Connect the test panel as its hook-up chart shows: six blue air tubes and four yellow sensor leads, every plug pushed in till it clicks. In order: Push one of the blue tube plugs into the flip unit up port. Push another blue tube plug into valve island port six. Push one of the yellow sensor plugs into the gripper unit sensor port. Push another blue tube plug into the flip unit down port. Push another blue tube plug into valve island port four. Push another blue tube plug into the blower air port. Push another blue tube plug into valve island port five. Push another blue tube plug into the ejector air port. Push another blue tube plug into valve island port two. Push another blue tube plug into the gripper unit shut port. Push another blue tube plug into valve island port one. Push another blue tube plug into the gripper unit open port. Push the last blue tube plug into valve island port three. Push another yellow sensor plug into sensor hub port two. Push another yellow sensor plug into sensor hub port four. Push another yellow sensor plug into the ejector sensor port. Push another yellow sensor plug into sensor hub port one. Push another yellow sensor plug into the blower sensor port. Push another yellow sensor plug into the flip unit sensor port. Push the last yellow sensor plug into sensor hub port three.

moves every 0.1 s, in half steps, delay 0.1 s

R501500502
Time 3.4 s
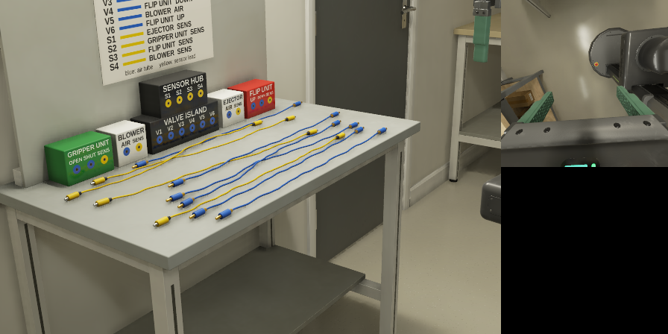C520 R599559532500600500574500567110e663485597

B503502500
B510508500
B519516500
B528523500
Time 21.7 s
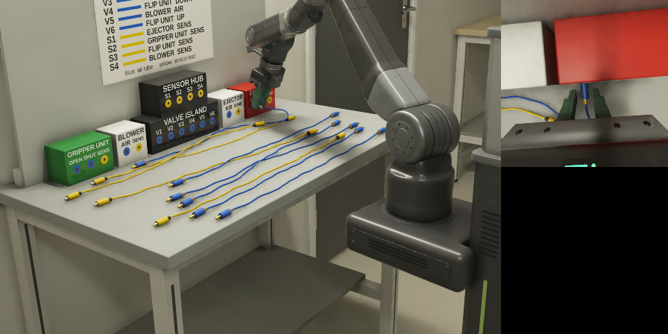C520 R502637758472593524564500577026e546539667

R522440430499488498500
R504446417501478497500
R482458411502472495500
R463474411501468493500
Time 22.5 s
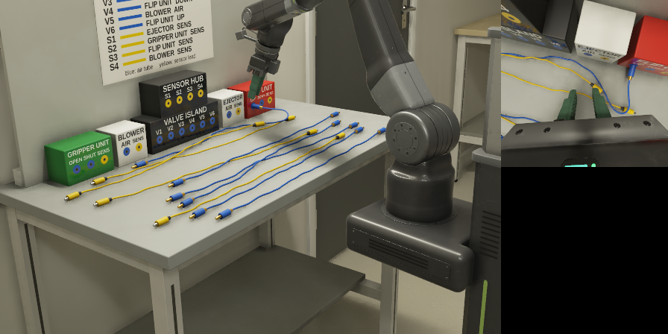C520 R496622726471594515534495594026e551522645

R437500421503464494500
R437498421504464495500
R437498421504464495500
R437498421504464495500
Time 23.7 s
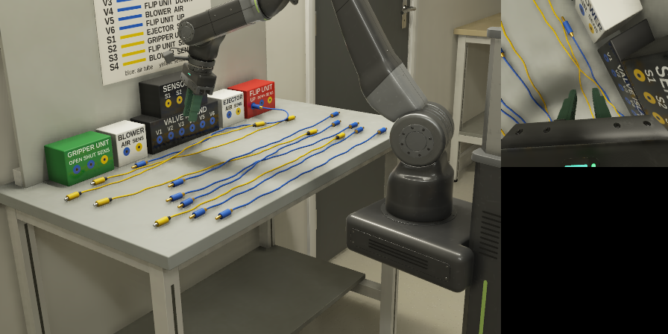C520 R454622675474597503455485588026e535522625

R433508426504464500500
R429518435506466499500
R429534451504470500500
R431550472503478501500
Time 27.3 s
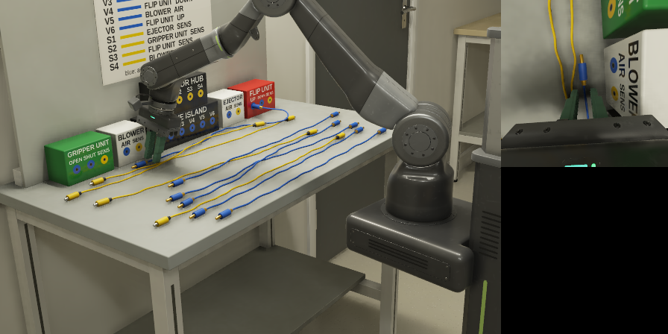C520 R430646665475597499425481564020e513539626

R479500475
R479502475
R483502478
R489502485
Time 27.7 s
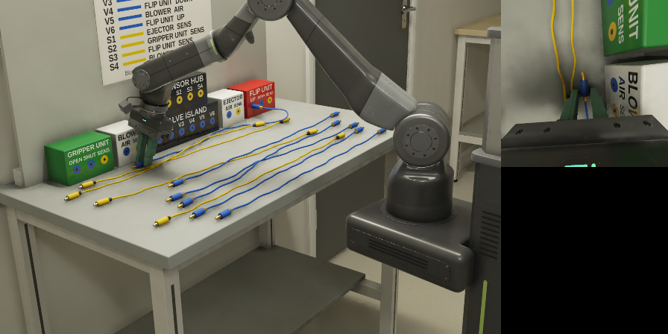C520 R425646659475597499425481564020e511540623

hold
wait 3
R499502498499500503480
hold
R501502497
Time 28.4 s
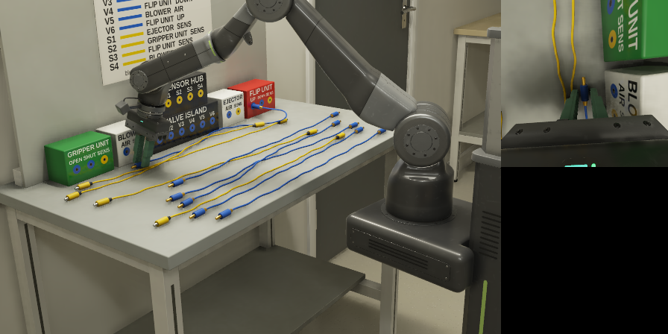C520 R424646658475597499425481564020e510541622

R501502497500500500500
hold
hold
R503498498
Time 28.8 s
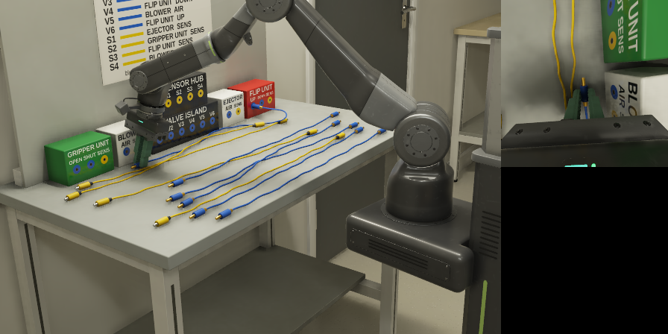C520 R424646658474597499425481564012e510541622

R510482497
R520460495500502500500
R545436498500506500500
R569432500499512498500
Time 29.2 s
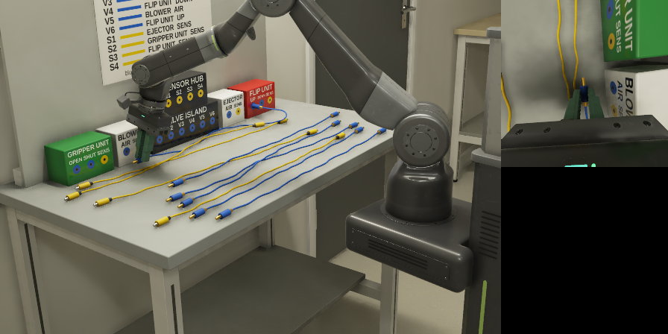C520 R427641657474597499426481565012e512538621

R585444505496524498500
R593462507494532494500
R597474509494536494500
R598482511494538494500
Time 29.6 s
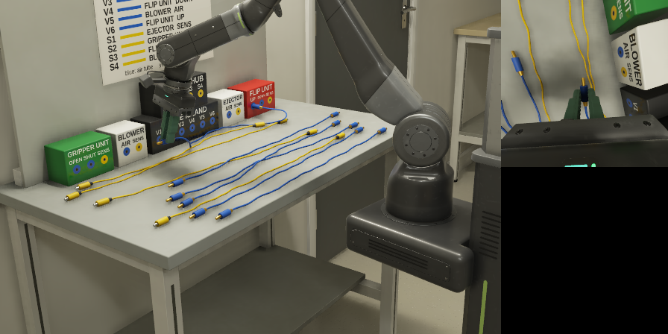C520 R445630658477597501439484578012e526526619

R598488511493538495500
R598490511494538497500
R598488511494538497500
R598488511494538497500
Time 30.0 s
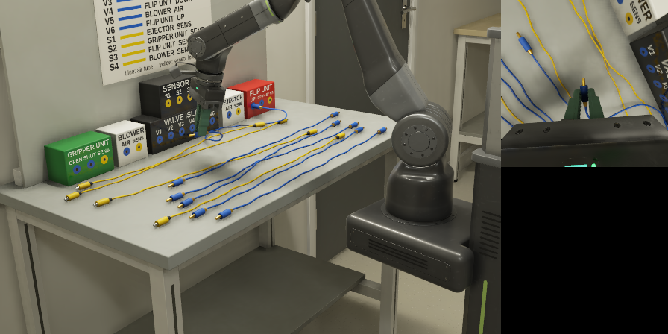C520 R465628661480598503463490592012e539518618

R595488517494538497500
R593490526492538498500
R582490543492538498500
R569492562493538499500
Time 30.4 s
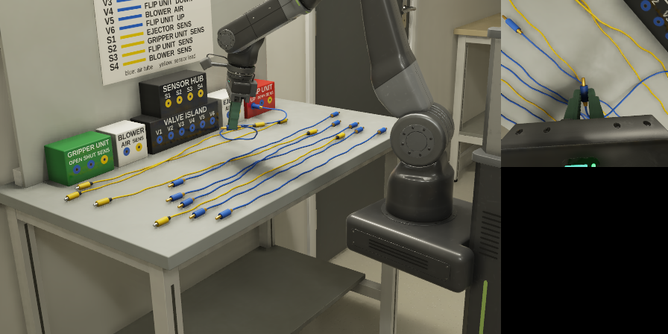C520 R485626666482598502491496600012e552512617

R547494579493538499500
R525496589493538499500
R500498594493538499500
R487500595494538501500
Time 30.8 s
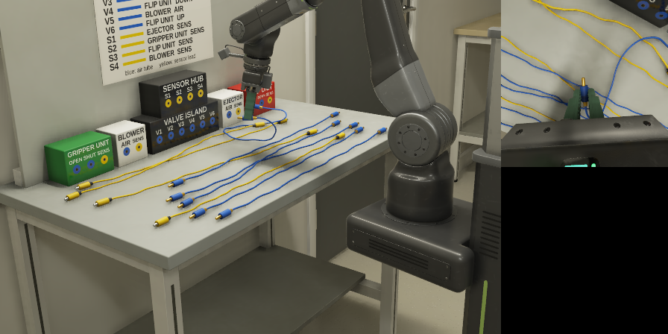C520 R493624683483598502520502598012e555513623

R482504593495538503500
R478510591495538503500
R473524586495538503500
R466538579496538505500
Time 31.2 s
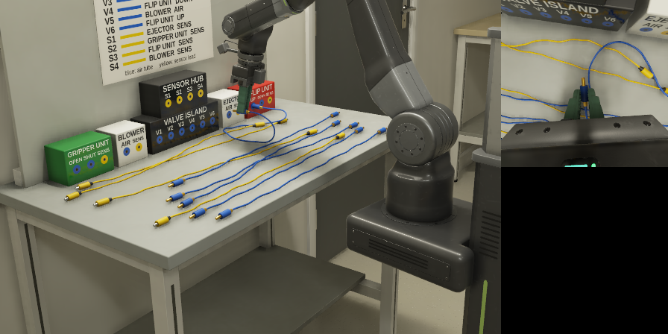C520 R489626703482598502546507588012e547519636

R456552564498530504500
R449558552498522504500
R452542541499512503500
R464518530
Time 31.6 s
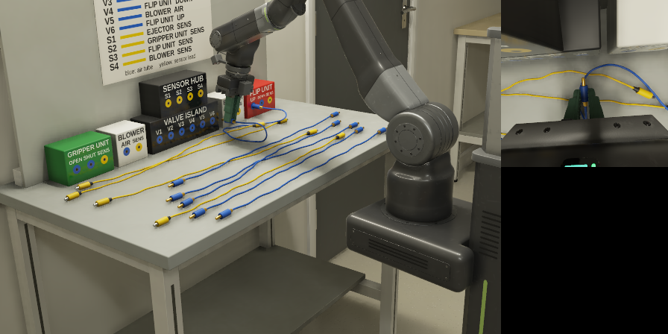C520 R479638717480598502563511577012e537530648

R481502515
hold
hold
hold
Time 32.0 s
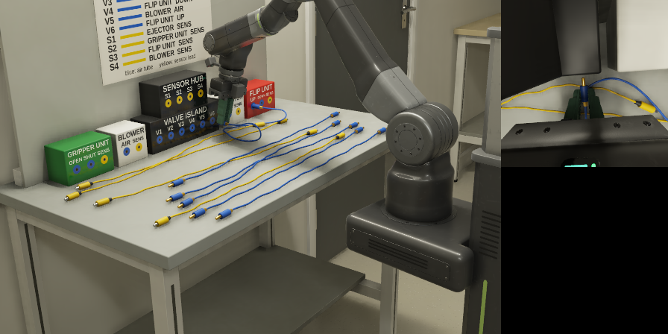C520 R475639720480598503564511576012e533535652

hold
hold
R499498498
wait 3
R495500503501500502500
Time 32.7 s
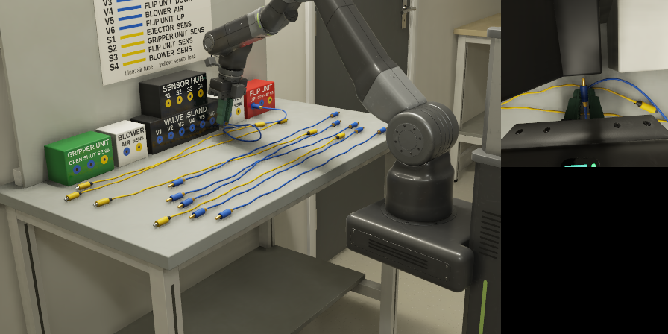C520 R475639720480598503563511577012e533535652

R489500509504500502500
R485498513
R485498513
R485500511
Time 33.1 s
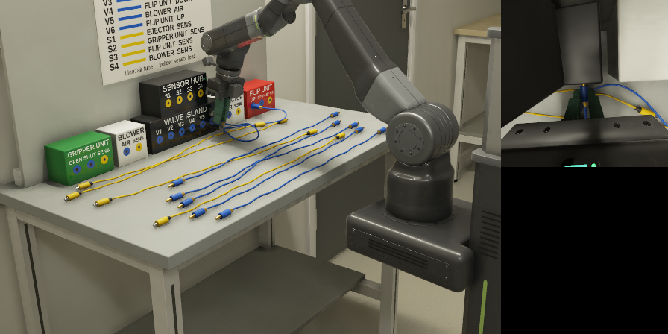C520 R473639722479598504563510577012e532536652

R480500514
R481500515
R479500516
R484500512502500503500
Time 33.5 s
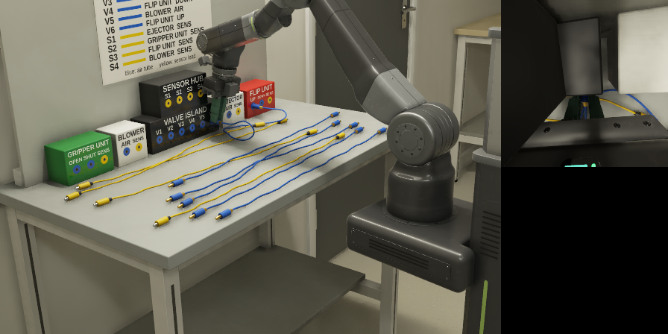C520 R470639724480598503563510577012e530539654

R485500511
R493502504
R501502497
R502500496
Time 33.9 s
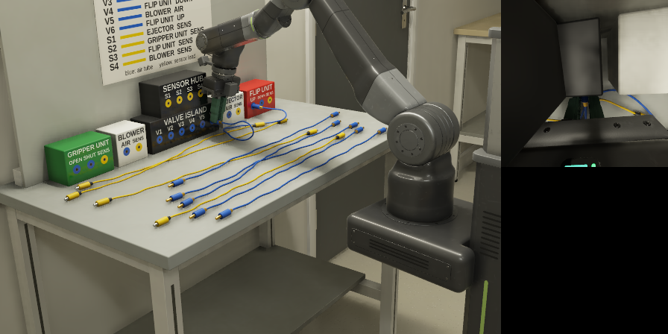C520 R470639724480598503563510577012e530540655

hold
hold
R501500497500500500514
hold
hold
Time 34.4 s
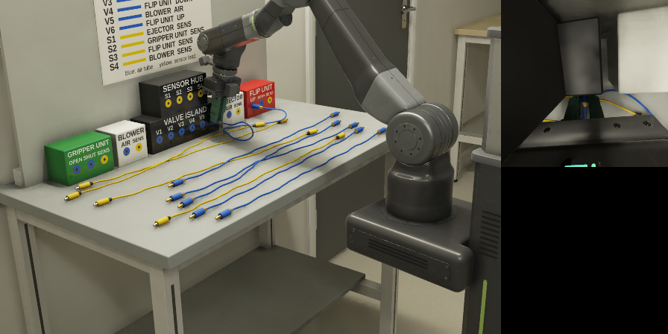C520 R470639724479598504563510577012e530538654

hold
R508490493
R519478485
R527460466501498502500
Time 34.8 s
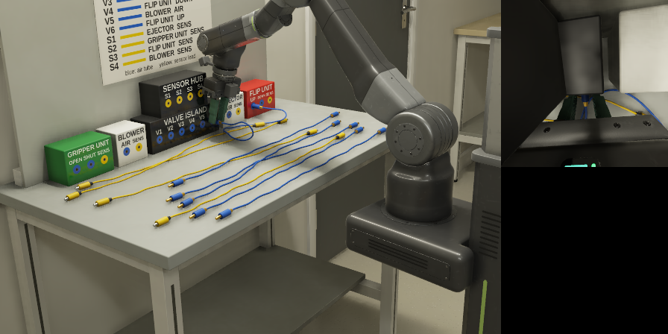C520 R471639723479598504563510577026e531538653

R530448444501496502500
R516444427501488502500
R493454414503480501500
R468470410503472501500
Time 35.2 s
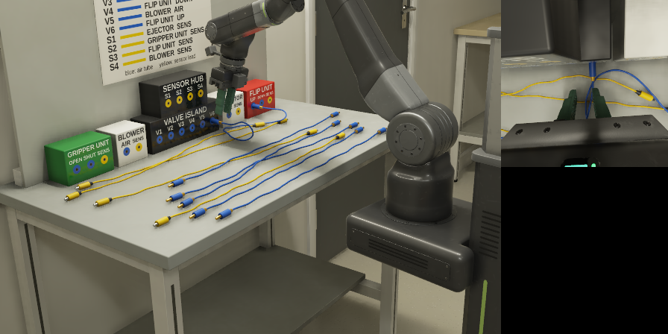C520 R475629712477597504560510579026e538528644

R447482410504466502500
R437492414504464502500
R435498417504464502500
R431498419503464505500
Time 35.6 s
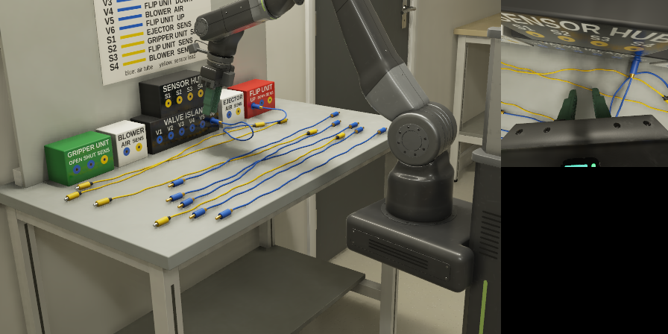C520 R466624693476597502540508591026e537523634

R431498419503464505500
R431498419503464505500
R431498419503464505500
R432498421502464508500
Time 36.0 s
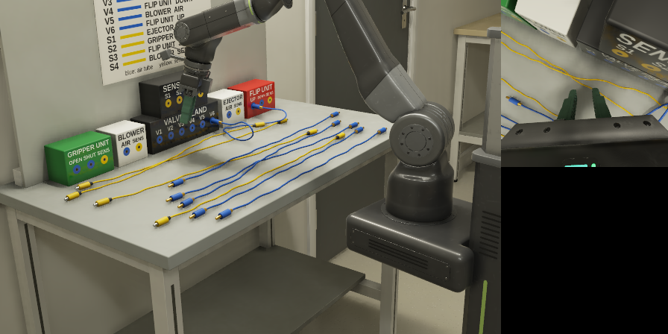C520 R451625676473596497513507599026e532525628

R434498420501464506500
R431498419501464506500
R431498419501462506500
R434498420501462506500
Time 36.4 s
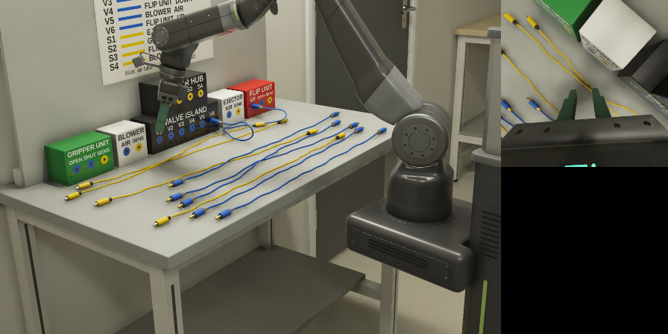C520 R435624659471595491486505599026e525527622

R434498420499464507500
R434498420499464507500
R432498421499464507500
R431498419499464507500
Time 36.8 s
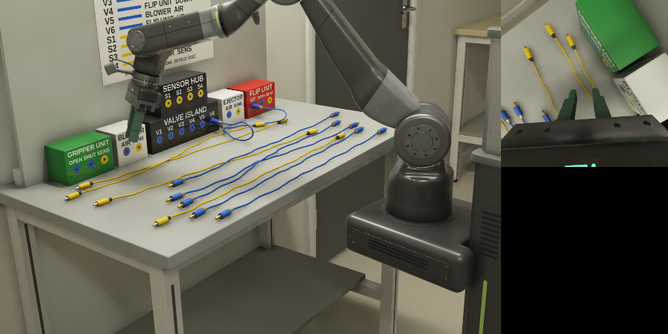C520 R421624641470594484459503591026e517533617

R434498420499464507500
R434502420497464506500
R434508420497464506500
R437520425498470505500
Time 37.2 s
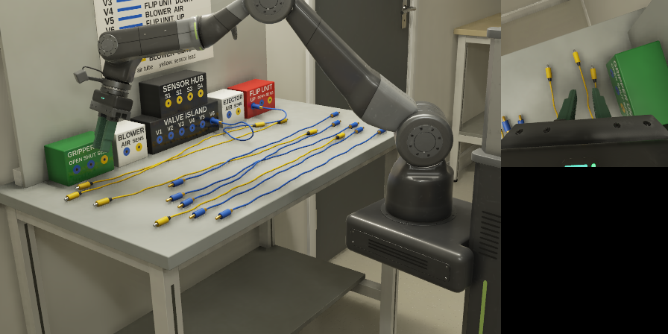C520 R406625624472593475436501577026e507542611

R445536435498478505500
R462546453498486504500
R480544472
R494530490
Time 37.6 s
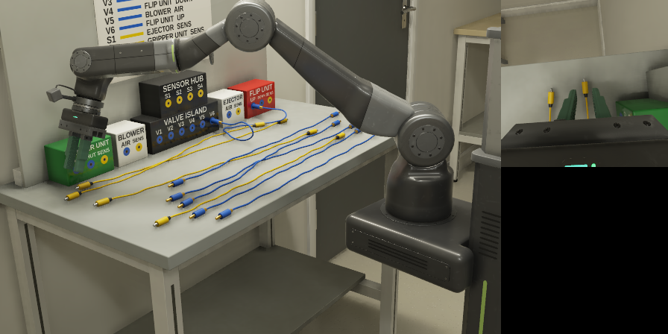C520 R394632610474592469423500564026e497554607

hold
R503500501
hold
hold
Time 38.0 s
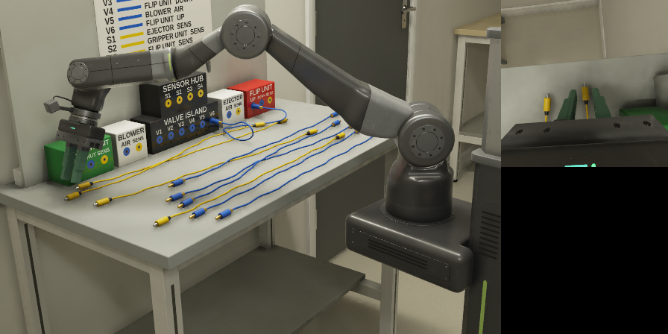C520 R392637609474591469423500564026e495556606

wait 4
R504516502500498500500
R506534503
R505540504500498500500
R503534501
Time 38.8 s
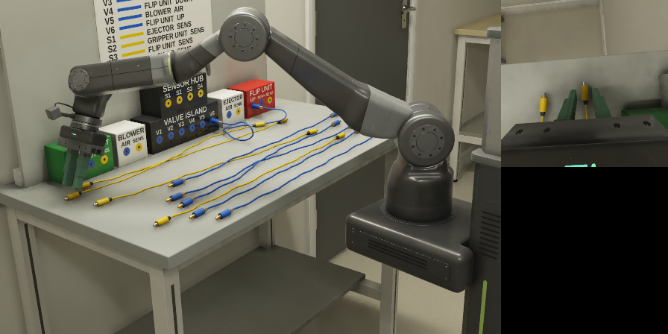C520 R393641609474591468423500563026e494558607

R503524501
R503512498
hold
hold
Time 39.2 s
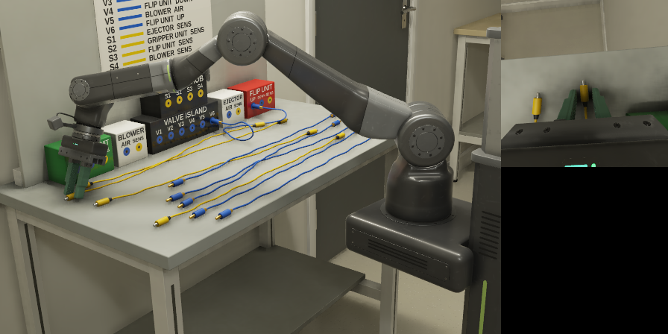C520 R393646609474591468422500563026e493560607

R503498501500500500474
hold
hold
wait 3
R503494501
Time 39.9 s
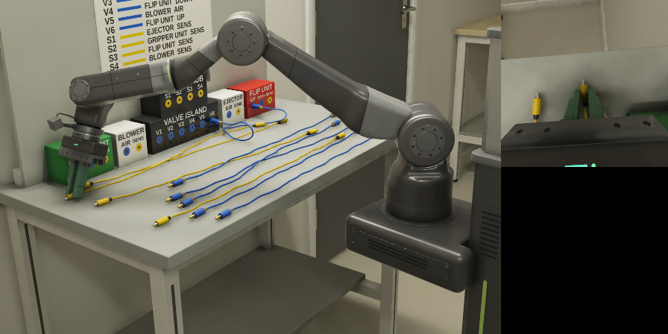C520 R393646609475591468422500563013e493560607

R503478501
R505458502501502502500
R512440505501510502500
R517432509500520500500
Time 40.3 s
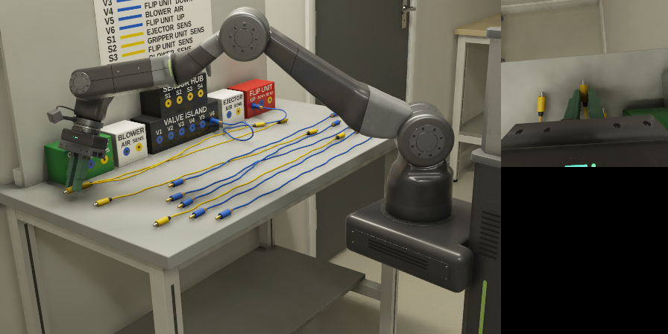C520 R393641610473591469423500564013e494558607

R520440511500530500500
R523454512500534500500
R527464515500536500500
R530470517500536500500
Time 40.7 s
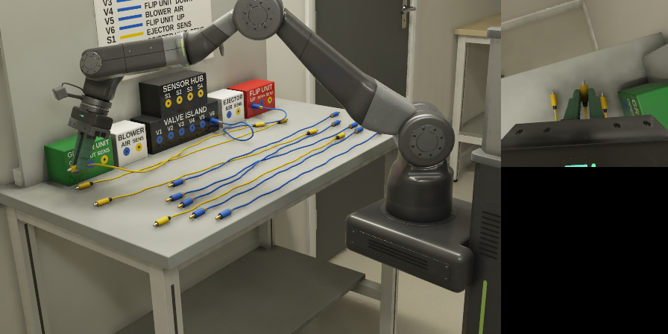C520 R397629612467591475439500580013e502547606

R534476520500536500500
R537482520500536500500
R538486522502536499500
R538490522502536499500
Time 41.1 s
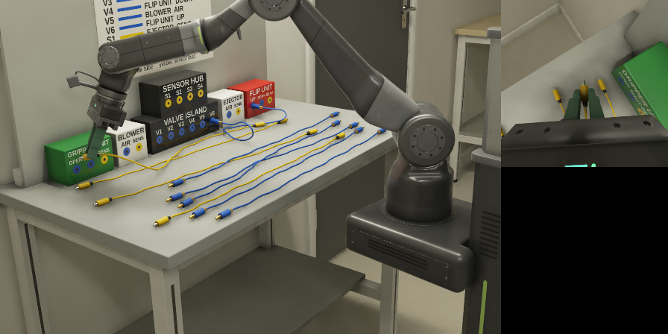C520 R404625617462591485463500593013e510538605

R538494522500536500500
R539496524500536500500
R540498526500536500500
R539502524500536500500
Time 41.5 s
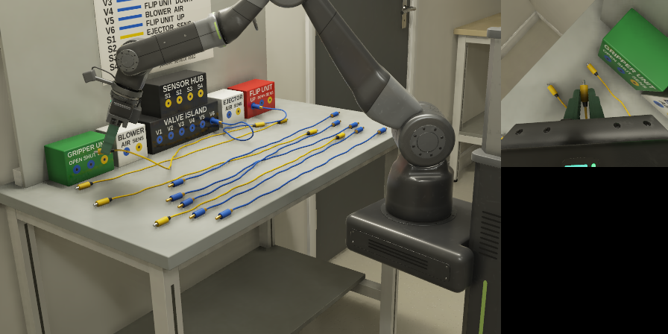C520 R412624622459591496490500599013e517531604

R537504525500536500500
R538506527502536499500
R535508529502538499500
R530514529500538500500
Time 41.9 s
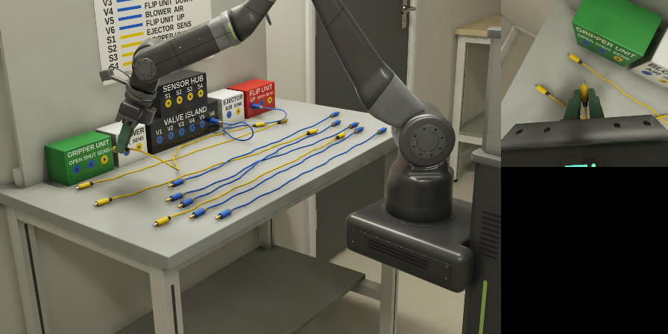C520 R420626628460591507517500599013e521528604

R518522529500536500500
R509528527500536500500
R495532524501536502500
R486534520501536502500
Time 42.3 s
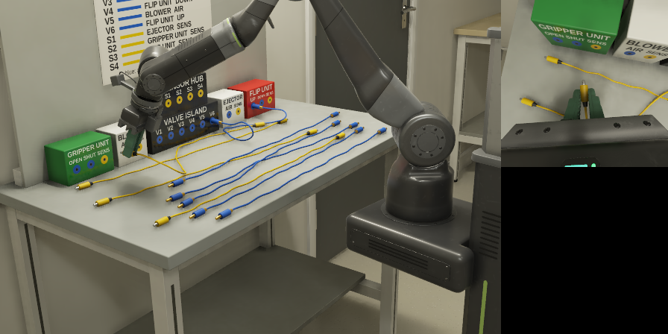C520 R422631634464591517543500590013e520528604

R474532524500534500500
R467530530500530500500
R468520532500518500500
R472510527
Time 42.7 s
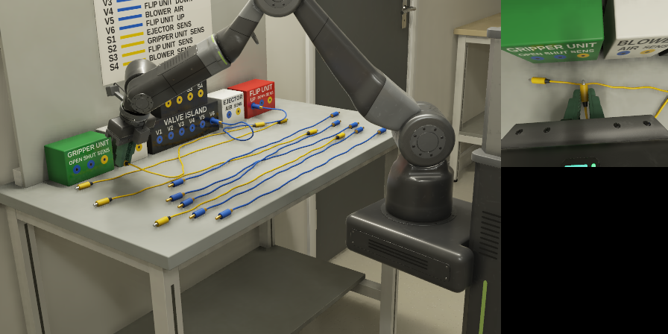C520 R416638639469592525563500578013e512536604

R484500516501502502500
hold
hold
hold
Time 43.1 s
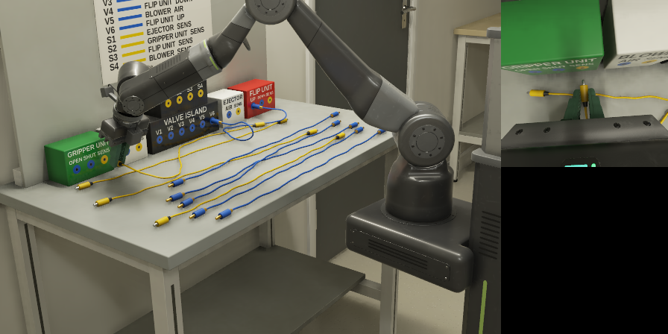C520 R413639642469591526564500577013e508540606

R493498508
R484500516499498498500
R482500517
R486498515
